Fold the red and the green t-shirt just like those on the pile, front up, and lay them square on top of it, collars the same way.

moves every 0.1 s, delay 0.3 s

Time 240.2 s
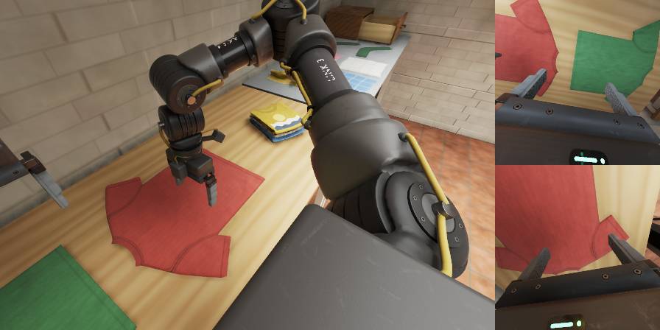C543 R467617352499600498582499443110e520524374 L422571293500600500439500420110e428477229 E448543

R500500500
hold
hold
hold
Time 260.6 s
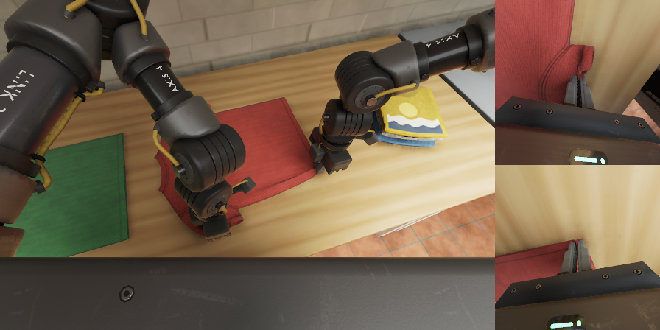C560 R550644331500600501531501405005e600540330 L484644291501600500531500405005e454540332 E500560

hold
hold
L499502501
hold
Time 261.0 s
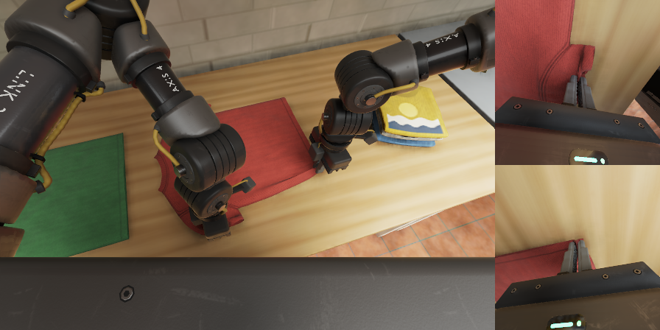C560 R550644331500600501531501405005e600540330 L484644291500600500531500405003e455539332 E500560

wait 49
R500500500499500500500 L500499501499500500500
R500498500 L499497501
R500497501499500500500 L499494501
R500496501498500500500 L500490500499500499500
R500495500498500499500 L500486501498500499500
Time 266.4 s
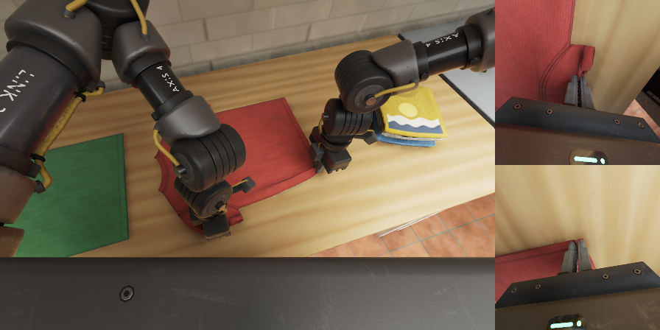C560 R550644331500600500531500405005e601540330 L484643291500600500531500405003e454539332 E500560

R499494500497500499500 L499484503497500499500
R498493502497500499500 L497481506496500499500
R498492503496500499500 L496479508496500499500
R499492504496500499500 L496478511496500499500
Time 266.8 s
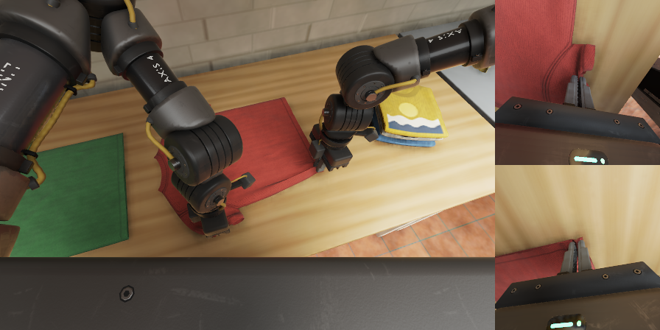C560 R550642331501600498531498405005e600538330 L483639292501600498531498405003e450534332 E500560

R499492505496500499500 L496479514496500499500
R498492506496500498500 L495481517495500499500e468481496
R497493507496500498500 L494482519495500499500
R497494507496500499500 L493484521495500498500
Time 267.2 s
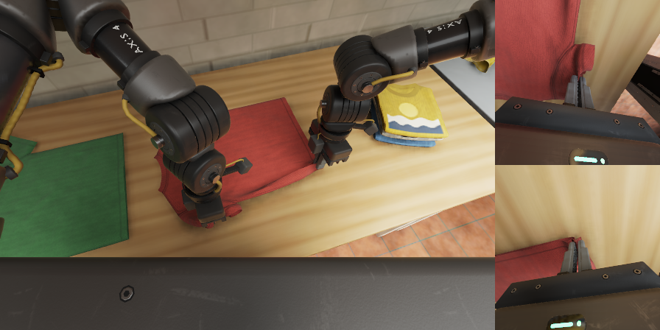C560 R550639333502600493531492405005e599536330 L482631295503600493531493405003e439526331 E500560

R498495508496500499500 L493486522496500498500
R498496508495500499500 L492489524496500499500
R498496509495500498500 L492490526496500499500
R497497509496500498500 L492493527496500499500
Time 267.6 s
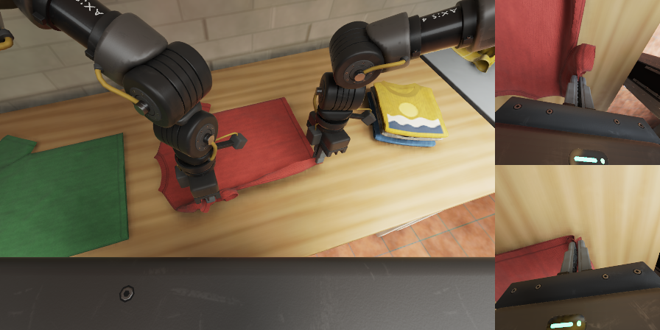C560 R549636335504599487531486406005e596534331 L480623303505599486531486406003e426520329 E500560

R497498510496500499500 L492496528496500499500
R497499509496500499500 L491499527496500499500
R498500509496500499500 L491501526496500499500
R497501509496500498500 L492504526496500499500e493503500
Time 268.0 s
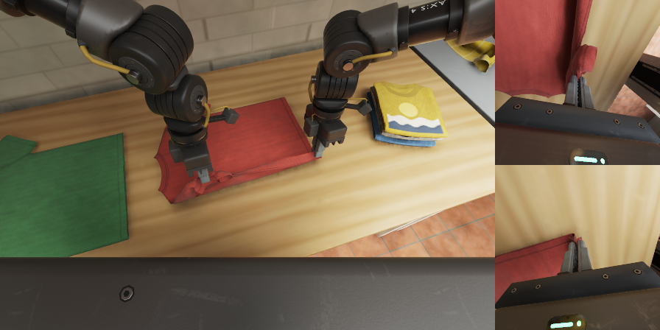C560 R548634339506598481530480407005e591534332 L476620314506598481531480407003e418520327 E500560

R496502509496500499500 L492506526496500498500e497504500
R497503509496500499500 L492509525496500498500e499508502
R498504508496500498500 L492511524496500499500
R498504508496499498500 L494513522496500499500
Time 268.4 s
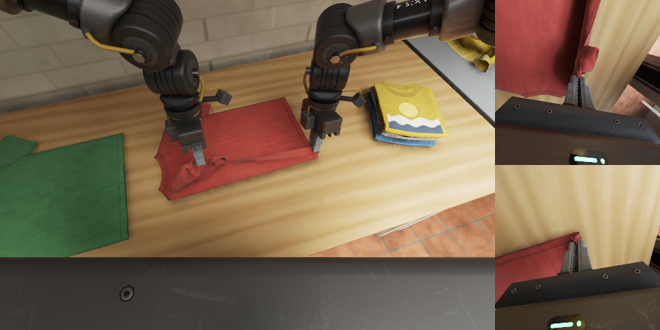C560 R547634342508597476530475408005e587534333 L473620323508597476530475408003e415521327 E500560

R497505507496499499500 L494516520496500499500
R498505506496500499500 L495517518496500499500
R499506505496500499500 L495519515496500499500
R499506504496500499500 L496519513496500499500
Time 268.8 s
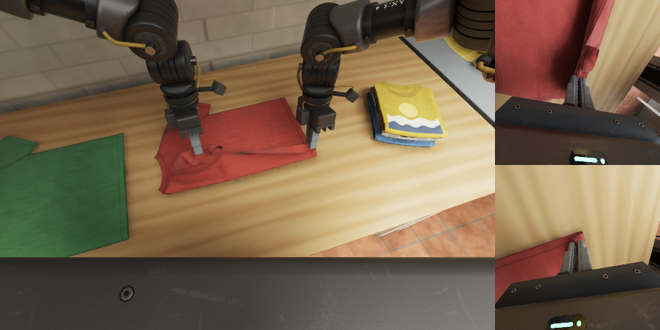C560 R545636346510595470530468410005e579537335 L470625334510595470530468410003e416526329 E500560

R499506504497500498500 L497520510497500499500
R499506503497500498500 L498519507497500499500
R499506501497500499500 L499517504497500499500
R500505500497500499500 L499513503e502518502
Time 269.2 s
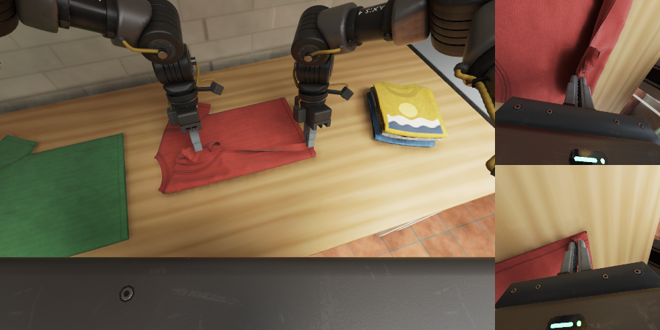C560 R545639348511593464529463412005e573540336 L468633340511593464529462412003e419533331 E500560

R500503500 L500510501498500499500e498516502
R500502500 L500507500
R500501500499500500500 L500504500
hold
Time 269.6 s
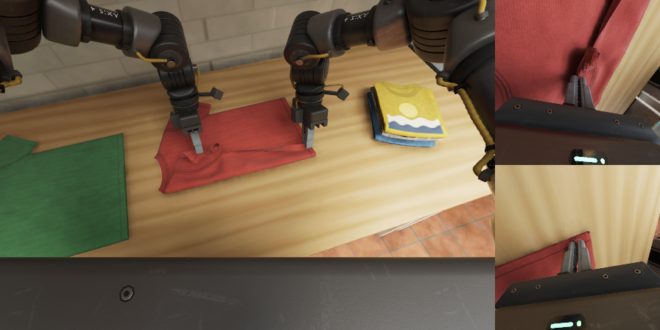C560 R544640349513591461528459414005e569542336 L467639342513591461529459413003e420540332 E500560

L500501500
hold
hold
hold
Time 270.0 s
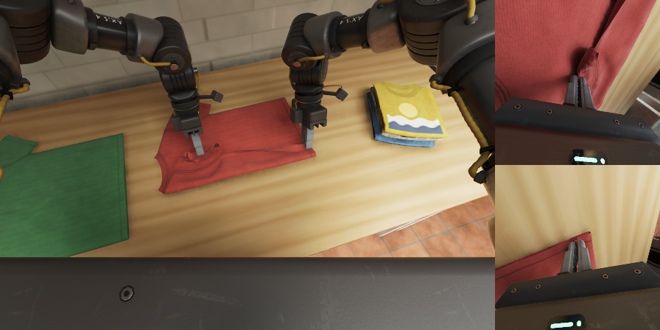C560 R544641349513591460528458414005e568543336 L467641342513591460528458414003e420541332 E500560

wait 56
R500500499501500500500 L500498498
R501499499 L501495495501500500500
R501497497502500501500 L503490491502500501500
R502495496504500501500 L504486487503500501500
R502494494505500501500 L505483484504500501500
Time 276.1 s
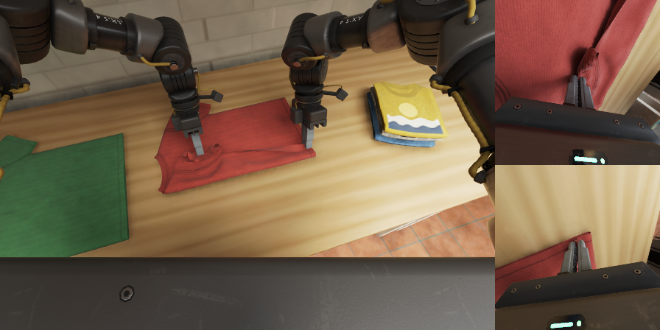C560 R545641349513591460528458414005e569543336 L467641341513591460528458414003e420541332 E500560

R502494494505500502500 L506481481505500501500
R502495493505500502500 L506482479505500502500
R502495493506500502500 L506483478505500502500
R502495493506500502500 L507484478506500502500
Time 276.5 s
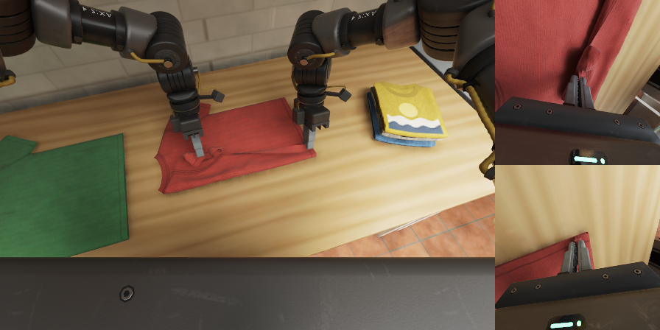C560 R545639347512593465529463412005e576540335 L469635336512593465529463412003e416535330 E500560

R503496493506500502500 L507484478506500502500
R502497492506500502500 L507485477506500502500
R502497492506500502500 L507487476506500502500
R502498493506500502500 L507489478505500502500
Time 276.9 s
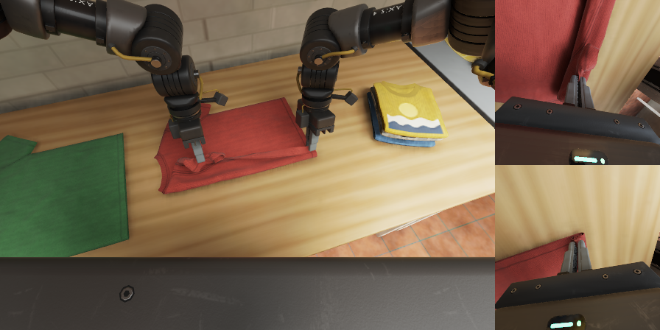C560 R546637344509596473530471409005e584537334 L472628327509596473530472409003e414530329 E500560

R502498494505500502500 L506491481504500501500
R501499495 L505493486503500501500
R501499497502500501500e504496498 L503496491
R500500499500500500500 L501499497
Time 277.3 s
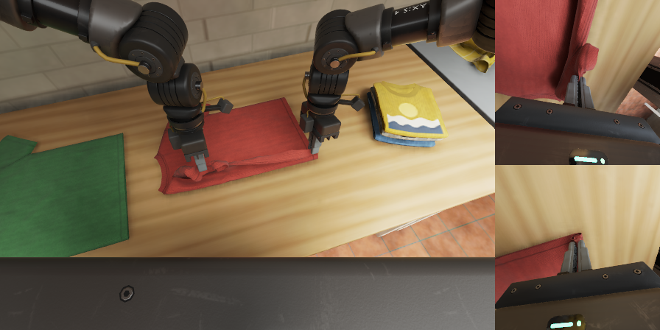C560 R547637341506598481531480407005e591536333 L475623319506598481531480407003e416525329 E500560

R500500501 L499502504
R499501503497500499500 L497505510498500499500
R498501505496500499500 L495508514496500498500
R498502506495500498500 L494510517495500498500e493508500
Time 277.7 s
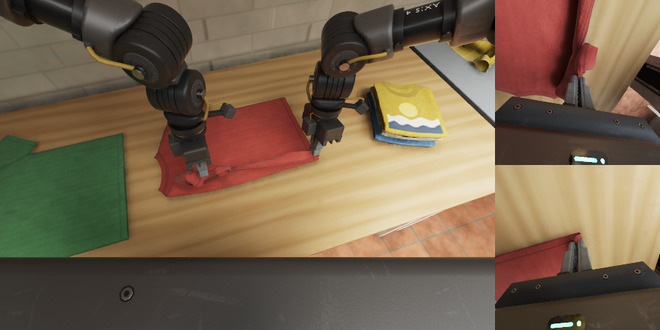C560 R547636340505598483531482407005e591535332 L476622316506598483531482407003e417524329 E500560

R498503506494500498500 L493512519495500498500
R499503506493500498500 L494513519494500498500
R499503506494500498500 L494514518494500498500
R498503505494500498500 L495515517494500498500
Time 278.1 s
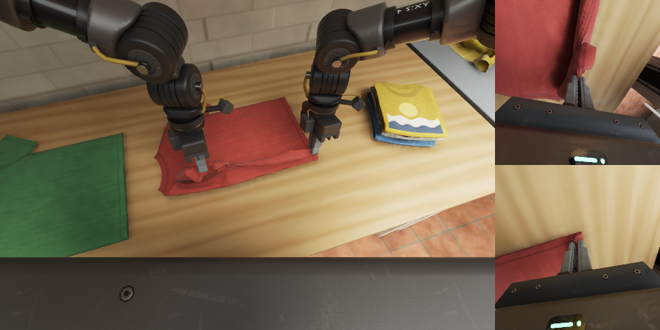C560 R547636342507597477530476408005e587536333 L474625321508597477531476408003e415528329 E500560

R498504504494500498500 L495516516495500498500
R499505504495500498500 L496518515495500499500
R499506504495500498500 L496519515495500499500
R499505504495500498500 L496518512495500499500
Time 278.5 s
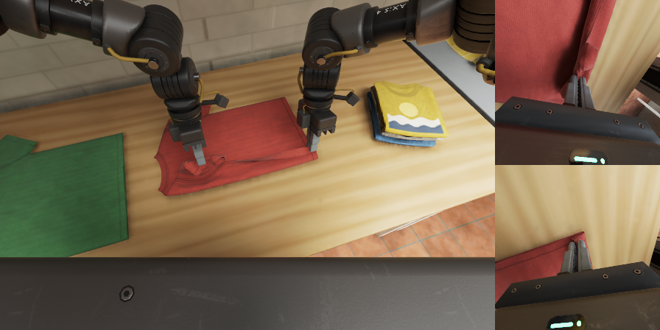C560 R546638344510594469530467410005e580538335 L471631328511595469530467410003e414534330 E500560

R499505504496500499500 L497516510495500498500
R498504502497500499500 L497512507
R500503501 L498507504498500499500
L500503501
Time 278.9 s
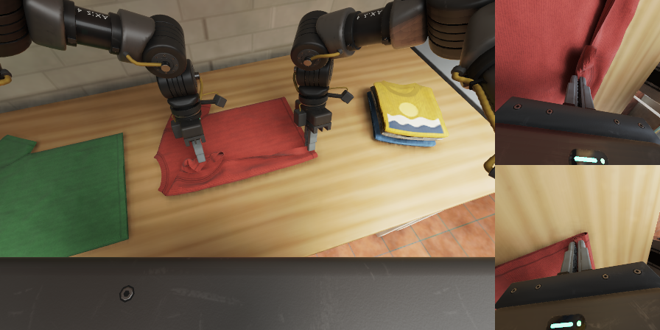C560 R545640346512592462529460413005e573541336 L470638334512592463529461413003e417540331 E500560

hold
hold
hold
R499500501501500500500 L499500501501500501510
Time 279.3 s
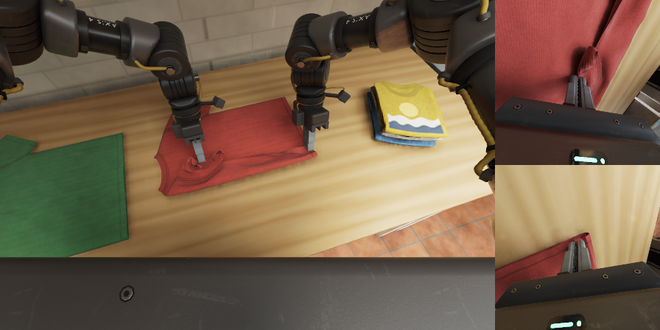C560 R545641347513591460528458414005e571542336 L469641336514591460528458414003e417542331 E500560

R499499502502500501506 L499499502502500501508
R499499503504500502500 L499499504504500501500
R500499504505500502513 L499499505506500501514
R499500504506500502500 L499499504506500502500
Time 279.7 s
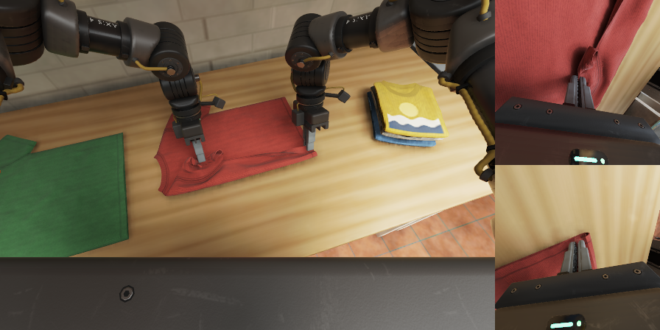C560 R545641347513591461528459413005e572542336 L469641336513591461529459413005e418541331 E500560

R499500504506500502507 L499499504506500502511
R498499504506500502500 L499499504506500502500
R499499504506500502507 L499499504506500502508
R498499504507500502500 L498499505506500502500
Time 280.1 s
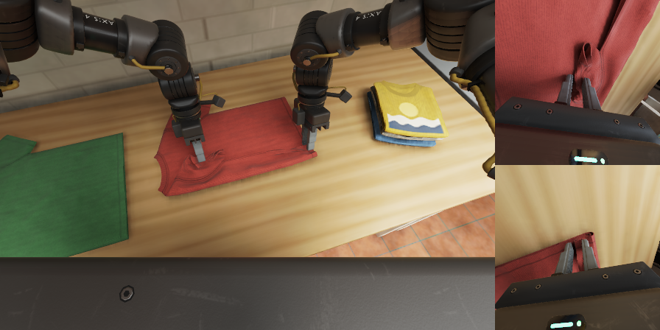C560 R545641349510594469530467410025e576541335 L468640338511594469530467410027e417539331 E500560

R498499504506500502504 L498499505506500502504
R499499504505500501500 L499499504505500502500
R499499503504500501500 L499499503504500501500
hold
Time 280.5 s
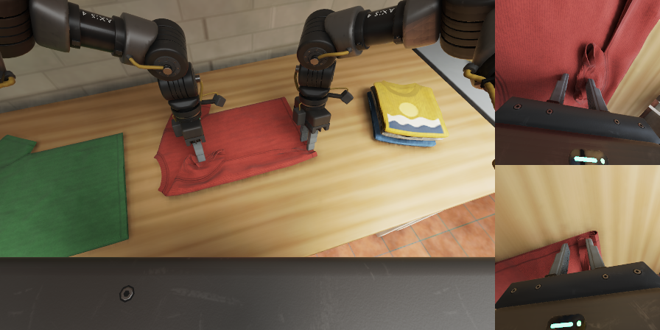C560 R544640350507597477530476408036e580539335 L468640340508597477530476408039e417538331 E500560

hold
hold
R500500500501500500500 L500501500501500501500
R500500501502500501500 L500501500502500501500
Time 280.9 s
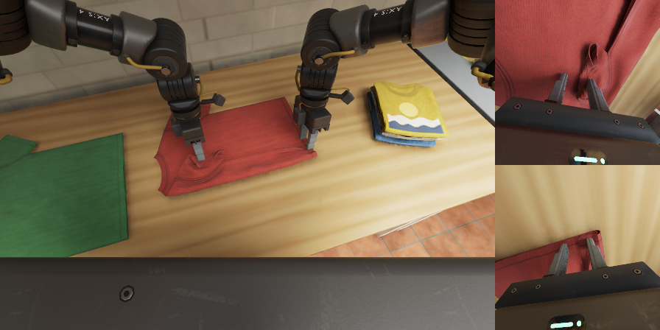C560 R544640351506598480531479407036e582539335 L467640340507598480531479407039e417537331 E500560

R500501501504500501500 L500501501504500501500
R500501502506500502500 L499501503506500501500
R499501503508500503500 L499501504508500502500
R499501504509500503500 L498502506509500503500
R499501505510500503500 L498501507510500504500
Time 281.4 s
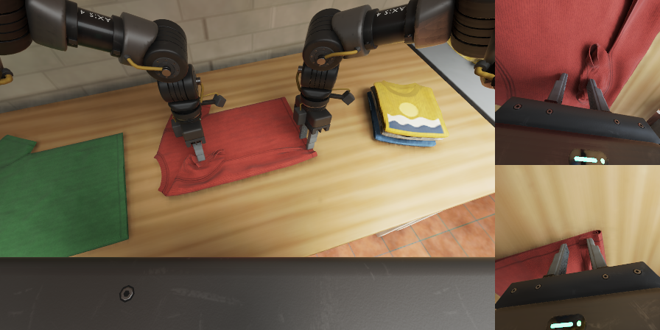C560 R544640351505599484531483406036e584539334 L467640341506599484531483406039e417537331 E500560

R498501505509500503500e510496497 L498501508510500503500
R498501506506500502500 L498500508507500502500
R498501506504500501500 L497501508e502495500
R497500507 L496500510501500501500e502495500
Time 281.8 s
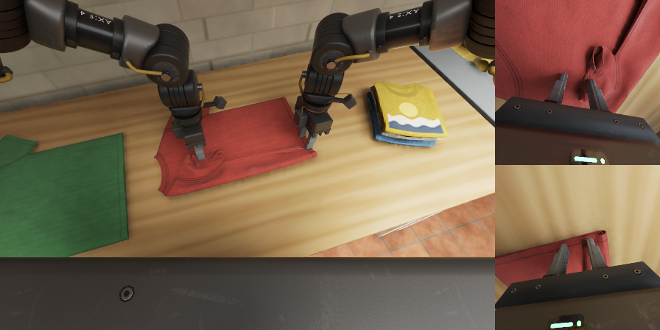C560 R543641353501600496531496405036e589538333 L467641343501600496532496405039e418536331 E500560

R497500508501500500500 L496500512501500501500
R497501510501500500500 L496500513502500501500
R497500512 L496500514
R496500513502500501500 L495500515
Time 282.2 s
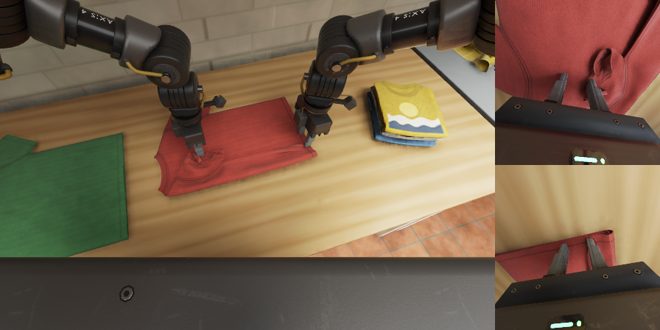C560 R542641356499600501531501405036e589538333 L465641347500600501532501405039e419534331 E500560

R496500514 L495500516501500500500
R496501514 L495500517502500500500
R495500515501500500500 L495500517
R494498516 L494499518
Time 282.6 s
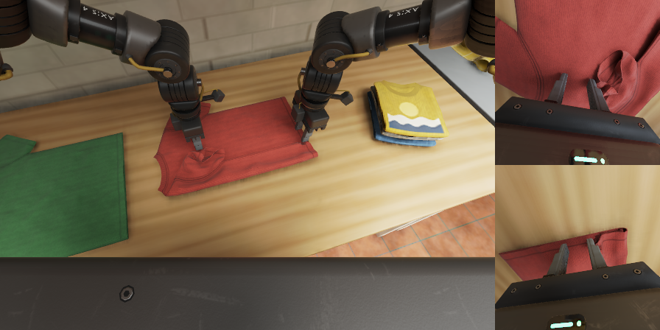C560 R541641361499600503531503405036e587538334 L463641353499600503531503405039e419534331 E500560

R494496517500500500500 L494497519
R494493519499500500500 L494493520499500500500
R494490521498500499500 L494490521498500499500
R494489522497500499500 L493489522497500499500
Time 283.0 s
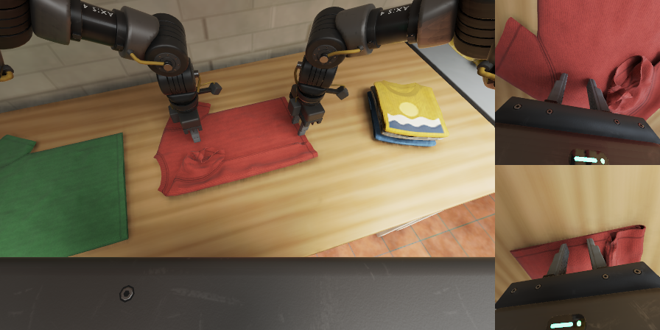C560 R539641367499600504531504405036e582539335 L461641360499600504531504405039e419535331 E500560

R492491523498500499497 L492491523497500499500
R492495524 L492495524e504508502
R492498525499500500500 L493498524e506513503
R493500525 L493500522e509512503
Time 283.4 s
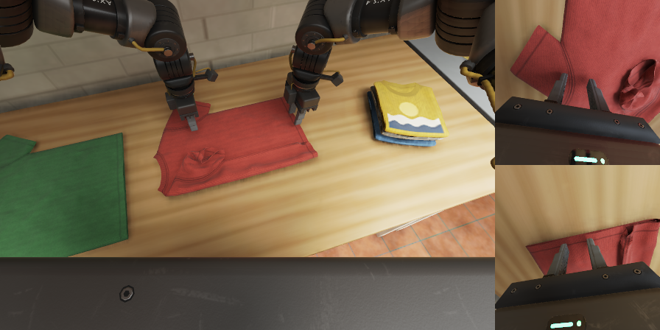C560 R536637375499600501531501405036e573539336 L458637368500600501531501405039e421534331 E500560

R492500525500500500500 L494500522
R493500522 L493500520
R494500518 L495500517
R496500513e477514498 L497499512
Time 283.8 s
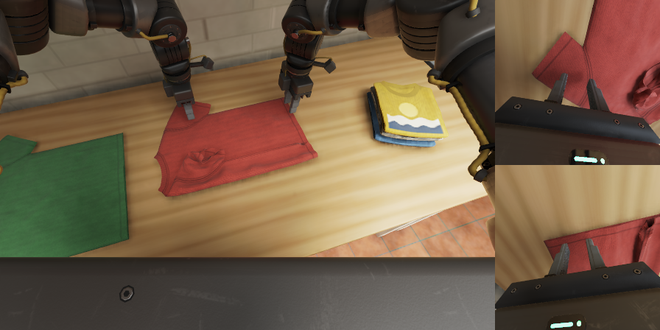C560 R533637385500600499531499405033e561543336 L455637378500600500531500405039e424539332 E500560

R498500508e485511498 L498500507
R500500504
R500500501
hold
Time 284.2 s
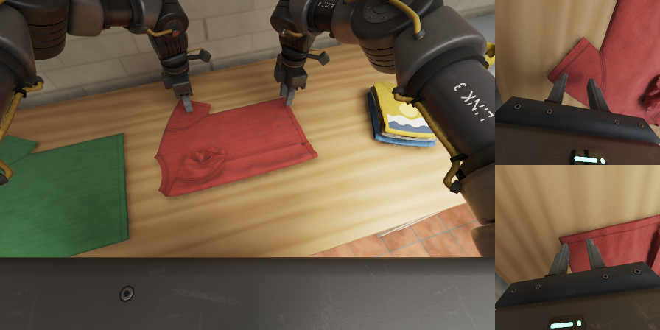C560 R530636392500600500531500405033e551548335 L453637384500600500531500405039e428540333 E500560

hold
hold
L501499496
L503498490500500500496
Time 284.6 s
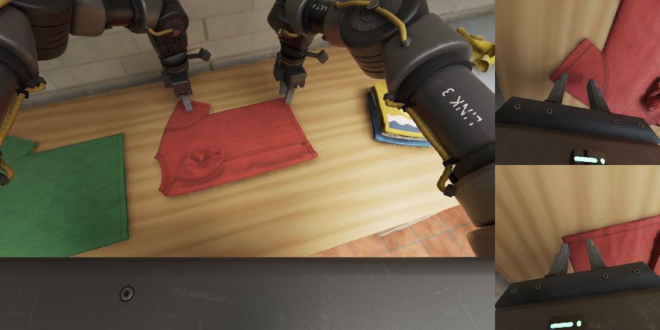C560 R530637392500600500531500405033e550549335 L453637384500600500531500405039e428540333 E500560

L506496481e485496498
L508496472500500500493
L510495464
L511495459500500500496
L512496458
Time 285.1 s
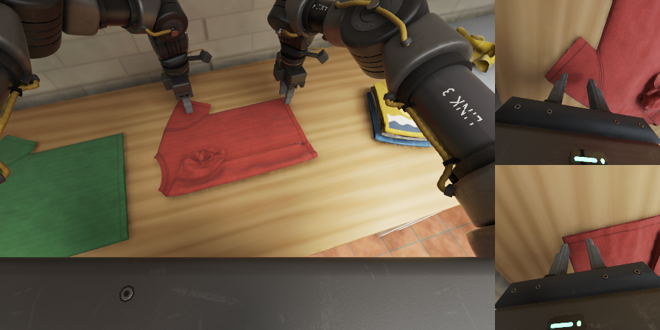C560 R530637392500600500531500405033e550549335 L455636379500600500531500405032e422539332 E500560

L513497458499500500496
L512498460499500500500
L511498462499500500496
L510499464
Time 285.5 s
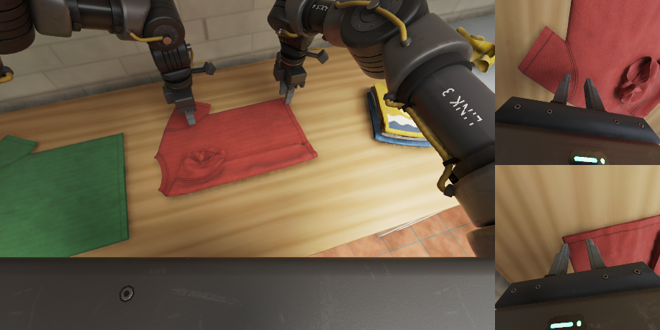C560 R530637393500600500531500405033e550549335 L460634363500600501531501405024e415536330 E500560

L510500464
L509501464
L509502465500500500495e504500501
L509504467e506500502
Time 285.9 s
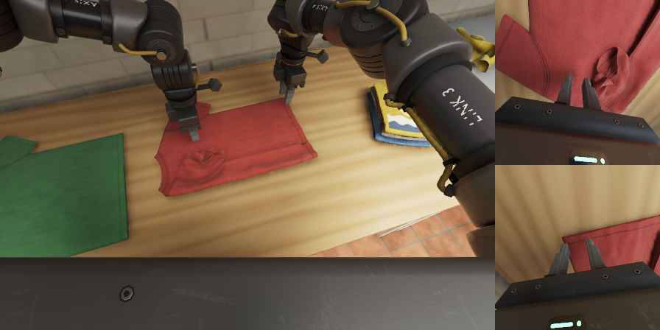C560 R530637393500600500531500405033e550549335 L464634348500600500532500405020e413536330 E500560

L509505469
L506508475
L504510481
L502513488
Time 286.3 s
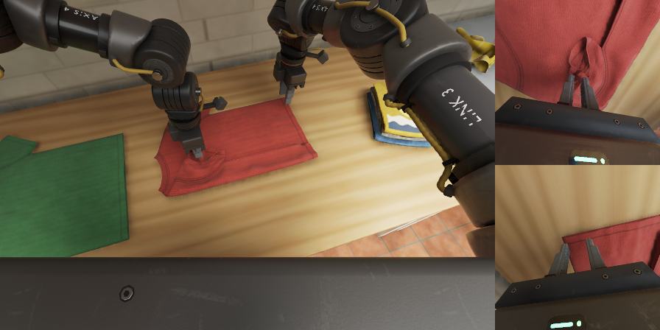C560 R530637393500600500531500405033e550549335 L468635335500600501532501405015e415537331 E500560

L502514492
L501512496
L500508499
L499504501
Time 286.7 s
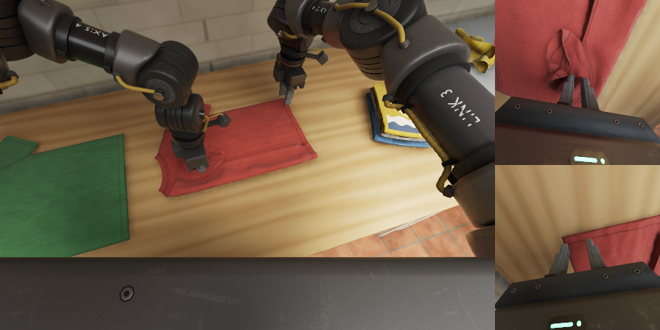C560 R530637392500600500531500405033e550549335 L470640328500600500532500405015e417542331 E500560

L499501503500500500497
L497500507500500500496
L496500511500500500508
L494500514
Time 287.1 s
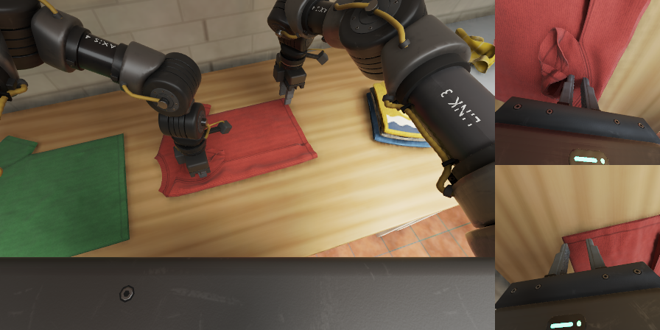C560 R530637393500600500531500405033e550549335 L470643327500600500532500405015e417543332 E500560

L494500516
L493500517
L493500518
L493500518
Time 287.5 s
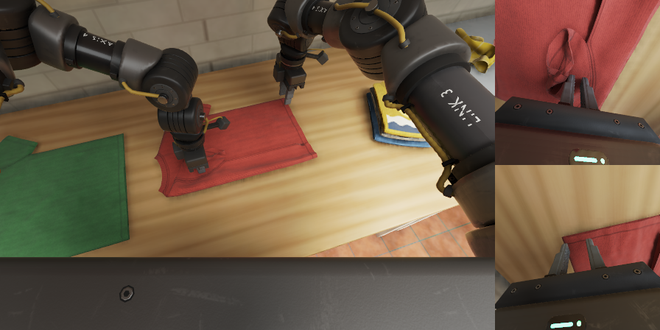C560 R530637393500600500531500405033e550549335 L468643332500600500532500405013e415543331 E500560

L493500518
L492500518
L492500519
L492500519
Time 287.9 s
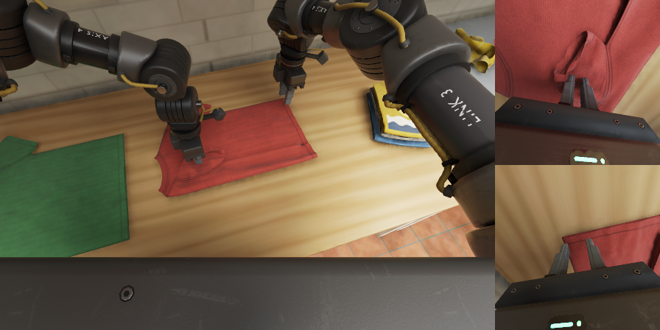C560 R530637393500600500531500405033e550549335 L465643339500600500532500405013e413543330 E500560

L492500520
L491500521
L490500523500500500504
L490498525
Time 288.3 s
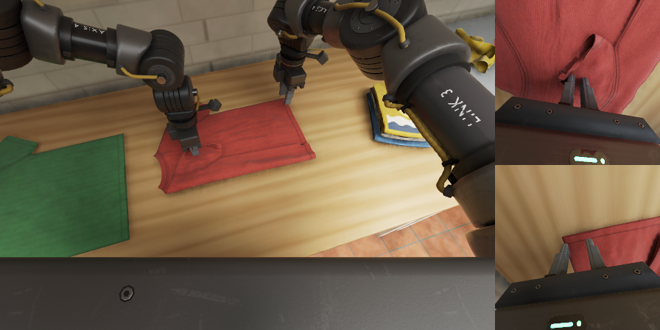C560 R530637393500600500531500405033e550549335 L462643346500600500532500405013e412543330 E500560

L490495527500500500507
L491491529
L490488533500500500504
L488489537
